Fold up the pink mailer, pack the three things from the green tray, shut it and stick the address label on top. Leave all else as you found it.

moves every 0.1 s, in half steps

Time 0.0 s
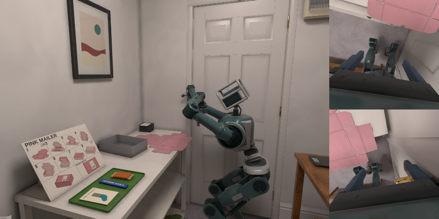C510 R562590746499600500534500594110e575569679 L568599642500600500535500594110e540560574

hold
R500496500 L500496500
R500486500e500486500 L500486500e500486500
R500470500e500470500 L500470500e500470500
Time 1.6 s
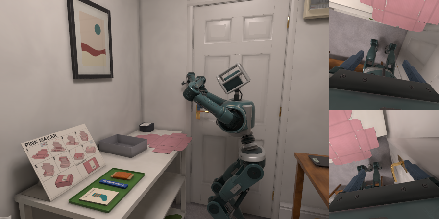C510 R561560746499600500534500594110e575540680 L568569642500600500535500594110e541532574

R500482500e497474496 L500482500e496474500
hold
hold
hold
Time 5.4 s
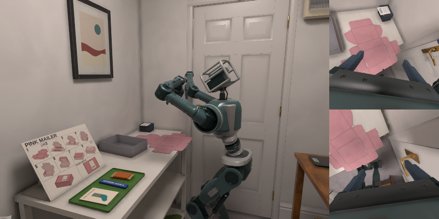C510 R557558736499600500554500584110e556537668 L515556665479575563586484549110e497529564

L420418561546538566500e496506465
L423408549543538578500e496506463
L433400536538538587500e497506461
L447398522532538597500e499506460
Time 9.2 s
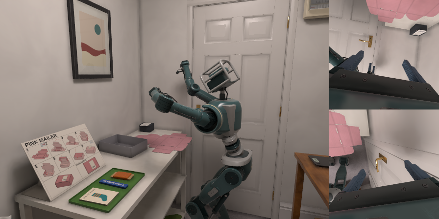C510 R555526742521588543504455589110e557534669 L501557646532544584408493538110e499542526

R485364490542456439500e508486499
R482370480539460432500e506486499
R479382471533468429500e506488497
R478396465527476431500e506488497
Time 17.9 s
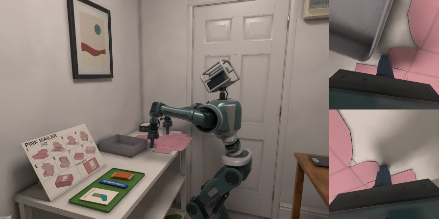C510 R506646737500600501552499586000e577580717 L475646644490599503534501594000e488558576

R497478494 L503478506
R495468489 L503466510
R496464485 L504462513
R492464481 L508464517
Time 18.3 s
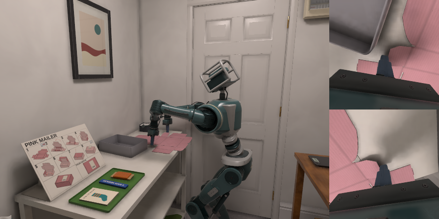C510 R505639736500600501552499586000e578578717 L475640646490599503534501594000e488555575

R492468483 L508468517
R498488498 L502486502
R506510517 L494510483
R507536523 L491538477
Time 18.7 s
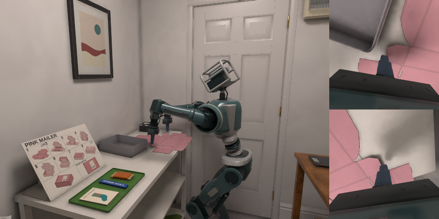C510 R506639737500600500551500586000e578576718 L475639645490599504534500594000e488554574

R506552515 L494552483
R500540500 L498538500
R495512489498502502500 L503512512
R494482481489502505500 L508484517511500495500e501492494
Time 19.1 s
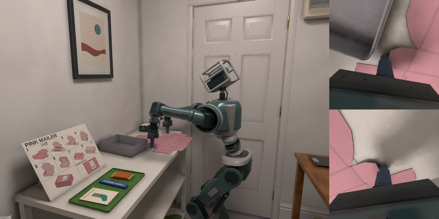C510 R506645737500600499552501585000e577580717 L475645645490599504534499594000e488558575

R493466479479500507500 L509464521523502493500
R486458466470498510500 L512458534531504490500
R483462456466500512500 L515462544534506488500
R479470445470500510500 L519468555528504489500
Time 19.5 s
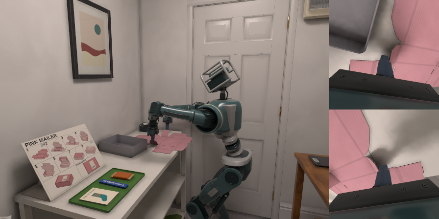C510 R503636730492597478551523583000e579579718 L477636651498597526535476590000e487557567

R477480441479498507500 L521476559519502492500
R481486445487500504500 L521484557513502496500
R481496445 L519496555
R482512449 L518512551
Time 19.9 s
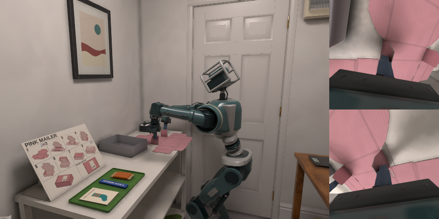C510 R499634718489595471550531581000e578579717 L482634664501595533536469588000e487558573

R483524456 L515524544
R486530464 L512530536
R489530472 L509530527
R494528483 L506528519
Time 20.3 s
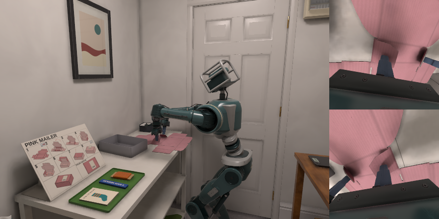C510 R496640710489595471550531581000e576582715 L485640671502595533535469588000e489562582

R496524487 L503526512e505506521
R497520492 L501522506e504504517
R499518496 L501514504e501508506
L500508502
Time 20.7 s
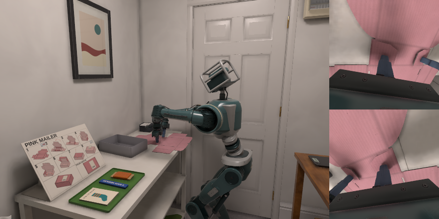C510 R495644709489595471550531581000e575584714 L485644673501594533535469588000e490564585

L500504500
hold
hold
R501480504506498497540 L500478498494500503500
R505456511513496496540 L501454492487500504500
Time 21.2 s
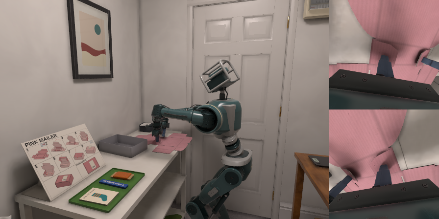C510 R495641709491596474550527582003e575583714 L485641672500596530536472589000e490563585

R509436523517496496540e503452510 L498436482485498506500
R512434534519498492540 L492434469481498506500
R513436538521500493540 L487438462479498505500
R513444528521504493540 L494446463479496505500
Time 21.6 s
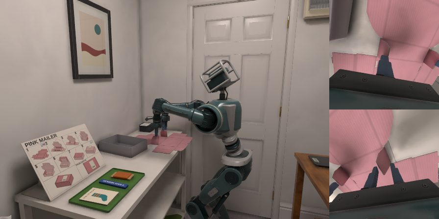C510 R498627716496599488550512585039e575573716 L483627665495599516535487593000e491553584

R516458482519532492540 L544468471482490500500
R519474430515560492537 L595492481487484494500e516464514
R516490419509578493500 L617502484489482493500
R509500431505586495500 L619504484489482493500
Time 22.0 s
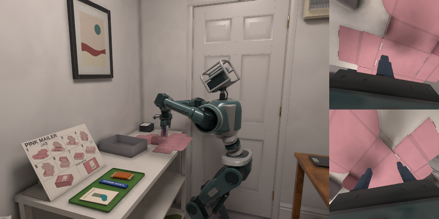C510 R502622704499600499584502554075e576568717 L503625660497600505524496597000e495545586

R502512448502588496500 L618508488491478493500
R499518460502588498500 L618514492493474493500
R498526466500588500500 L615522498497468496500e531482546
R498534468500584500500 L615526502500464498500
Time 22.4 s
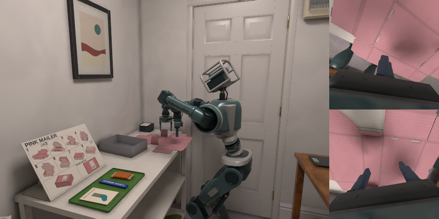C510 R501627695500600500600500491081e574569715 L528629658499600500503500600000e500541595

R499550478500562500500 L614530504500462498500
R498564486500536500500 L610532506500464498500
R499566496500516502500 L590538505500470500500
R500558500 L562546504502476500500
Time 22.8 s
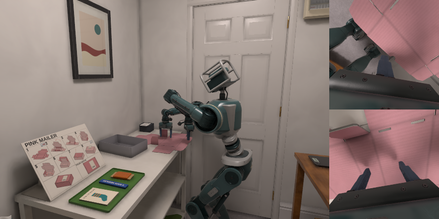C510 R501640692500600500594500467081e572575713 L550637658499600500478500598000e510541608

R500544500 L530552502502486498500e522518533
R500532500 L506552503
R500526500 L498540502
R500524500 L498524500500500500500
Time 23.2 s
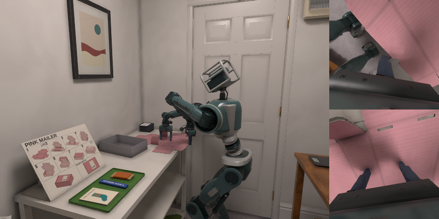C510 R501646692500600500595500467081e572579713 L552646659500600500474500597000e513545613

R500524500 L498512500
hold
hold
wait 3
L496500503
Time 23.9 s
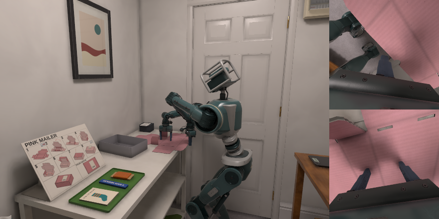C510 R501646692500600500595500467081e572579713 L552647659500600500474500597000e513546614

hold
hold
hold
L492500499
L486500498
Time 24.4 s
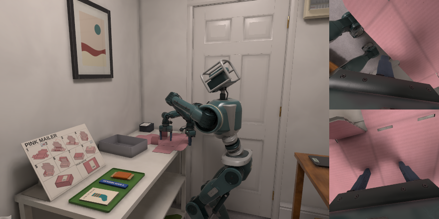C510 R501646692500600500595500467081e572579713 L551647659500600500474500597000e513546613

L484500500
L486498502
L485490504
L487480504
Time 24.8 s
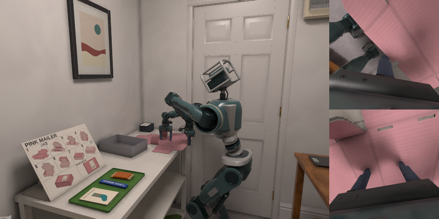C510 R501646692500600500594500467080e572579712 L550646658501600500475500597000e511546612

L485470506
L481464508
L474458511
L466456512501500504500
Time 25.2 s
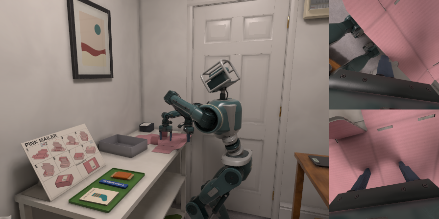C510 R501646692500600500594500467080e572579712 L548639659501600500475501597000e510543609

L458460515503512510500
L450470516504526517500
L439482519505536523500
L433494522505542529500
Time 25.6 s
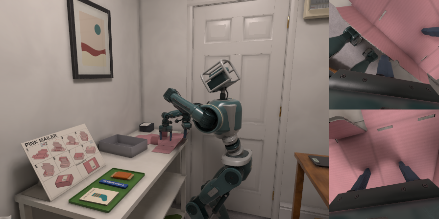C510 R501646692500600500594500467080e572579712 L539632662491600503492496600000e509538606

L433504524503544529500e513488506
L436510526499544528500
L442518525497542526500
L451526524497536522500
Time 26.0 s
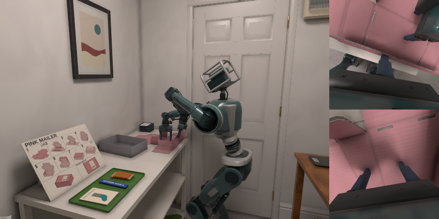C510 R501646692500600500594500467080e572579712 L527633667474596509525497597000e512537607

L457534519498520514500
L464540514499508508500e491534511
L475540509e481542504
L479540504e483538504
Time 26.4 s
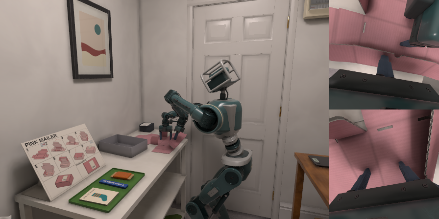C510 R501646692499600500594501467080e572579712 L521638670468594512535500594000e510543609

L479542504e489530505
L484538502
L486534500498498498500
L488532501
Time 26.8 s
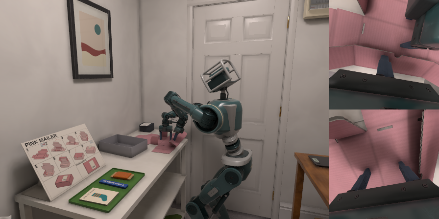C510 R501646692500600500594501467080e572579712 L520640670467593513535499594000e510544610

hold
L490526499
hold
hold
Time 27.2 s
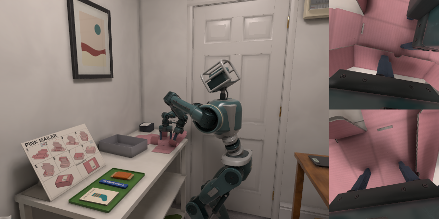C510 R501646692500600500594500467080e572579712 L519641671467594513535499594000e509545610

hold
hold
hold
hold
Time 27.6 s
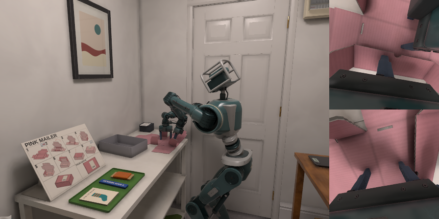C510 R501646692500600500594500467080e572579712 L519642671467594513535499594000e509546610

hold
L509488493497498496500
L524464489495498489500
L540454483493500479500
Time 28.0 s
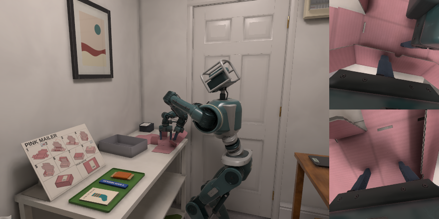C510 R501646692500600500594500467080e572579712 L522638669470595511534500594000e509543608

L553458480490500470500
L561470479491500475500
L561484475494500485500
L543494461
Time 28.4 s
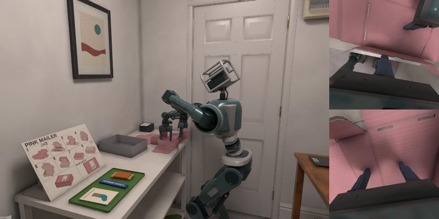C510 R501646692500600500594500467080e572579712 L534631664486599506535500594000e507541604

L521502446
L502514438502500498500
L492524435504500500500e484486464
L488528432504500502500e486486466
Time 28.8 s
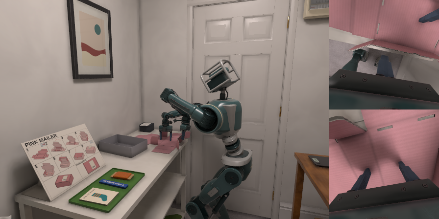C510 R501646692500600500594500467080e572579712 L536633651486599507535498594000e504538598

L488530436506500503500e486492468
L487542444506500503500
L482548453504502502500
L460534461504502499500
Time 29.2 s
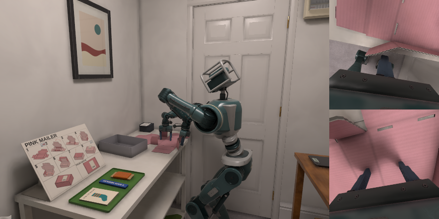C510 R501646692500600500594500467080e572579712 L533641638484598511535495593000e500538592

L437516470506502497500
L425506491506500499500e463520427
L422502515504500499500e464540435
L431500538505502495500e471546456
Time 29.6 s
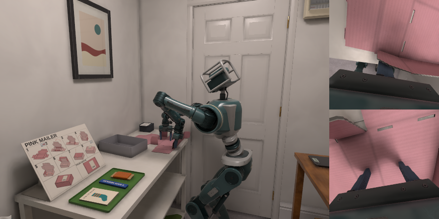C510 R501646692500600500594500467080e572579712 L518643636486598516536490593000e492544578

L447500558505502491500
L469498569506502487500
L491496569506502485500
L512496564506500483500
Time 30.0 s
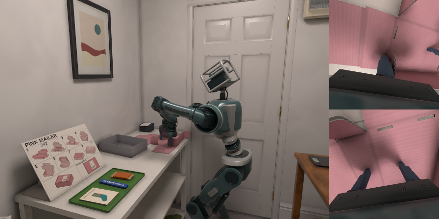C510 R501646692500600500594500467080e572579712 L511642650496598520536483592000e490550578

L527496556506500485500
L535496545506500487500
L537498531503500488500
L538500519501500490500
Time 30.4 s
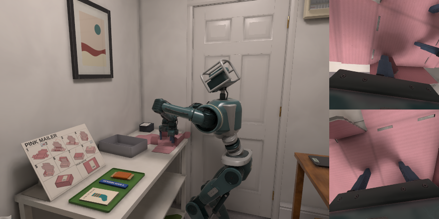C510 R501646692500600500594500467080e572579712 L519641659506597523534476591000e491554583

L533500512503500494500
L520500504
L506502501500500498500
hold
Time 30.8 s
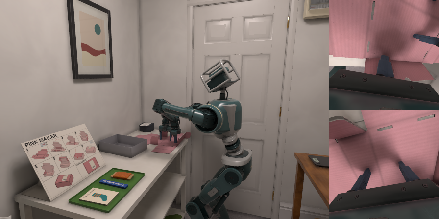C510 R501646692500600500594500467080e572579712 L524641660508597524533474591000e491554585

hold
hold
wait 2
L498504500
hold
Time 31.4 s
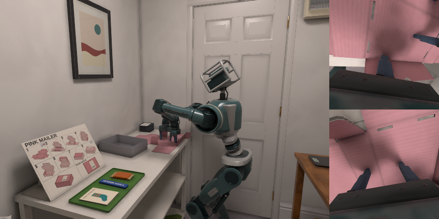C510 R501646692500600500594500467080e572579712 L523641660509597524533474591000e491555585

hold
L500502502
hold
R502522500500500500460 L482502496500500502535
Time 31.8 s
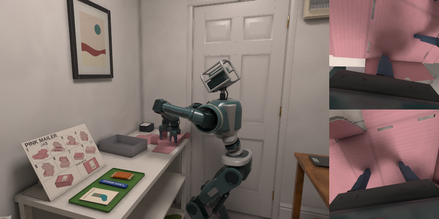C510 R501646692500600500594500467080e572579712 L523641660509597524533474591000e491555585

R502518500500500500460 L454502482497500508500
R502514500500498500460 L440500466493500509500e495484471
R500508500 L448498451489500509500
R502494500 L467496442487500508500
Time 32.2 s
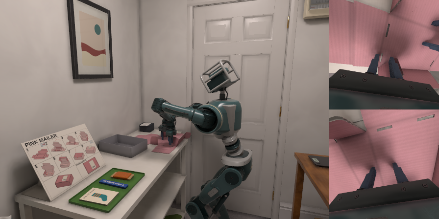C510 R501646692500600500595500467043e572579713 L512641652502598519534482592032e490552579

R502474500500498500500 L487492438485500508500
R503448506500482498500 L485470456484500502500
R508432515498456498500 L464438485483498492500
R513428522497434496500 L442428513484498486500
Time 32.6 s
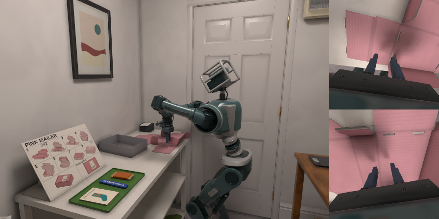C510 R503634694501600499599499490036e573574714 L506631645503600507534493594035e490547573

R517430526495422493500 L431442534486500484500
R516444532493418493500 L424466545488502484500
R515462538489418493500 L419486552488502484500e510530568
R515482540485422488500 L421498553490500487500
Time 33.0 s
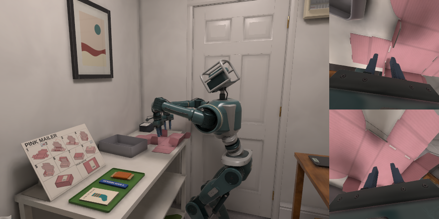C510 R506623702508600495587495549036e576569716 L489625655516599497534498594035e491552582

R515494540485430488500 L430504548493500491500
R515502538485436488500 L439510541493500493500
R517506542483432488500 L458526527495500495500
R518514547483428488500 L480546514
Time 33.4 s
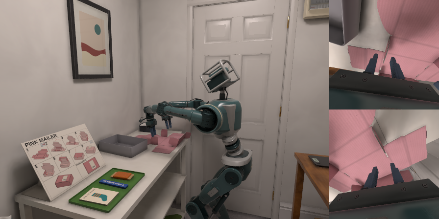C510 R510623711521597490551498586036e574570715 L478629663522597492534500594035e496562598

R518528532487444490500 L490552503
R517542512493470495500 L496550501
R516550502498490498500 L498538502
R514546500 L500522500
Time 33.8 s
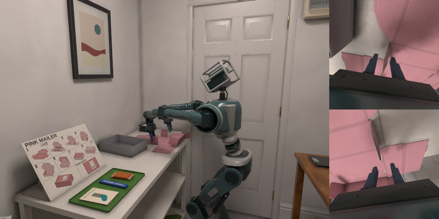C510 R514633714526596491533500595036e574574714 L478638663521597492534500594035e497568601

R508534497 L500510500
R504518497 L498502500500500500500
R502510498
hold
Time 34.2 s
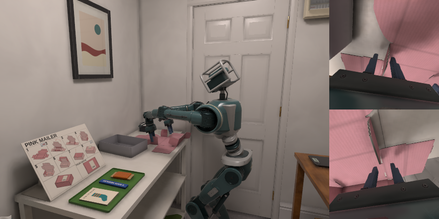C510 R515636713526596491533500594036e575576715 L477638663521597492534500594035e497569601

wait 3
L502500500
L502498500
hold
hold
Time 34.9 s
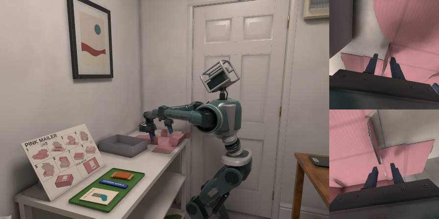C510 R515636713526596491533500594036e575576715 L478638663521597492534500594035e497568601

R498500500 L497500506500500500465
R498500498500502500500 L495500511
R498500498
hold
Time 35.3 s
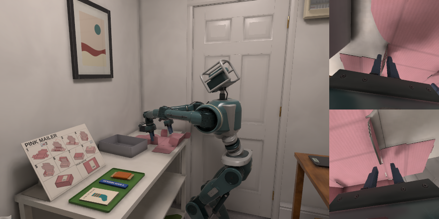C510 R514636713526596491534500594036e574576715 L477638665521597492534500594012e499569603

hold
L500500500500500502500
L502496500504500515500
L506490499510500530500
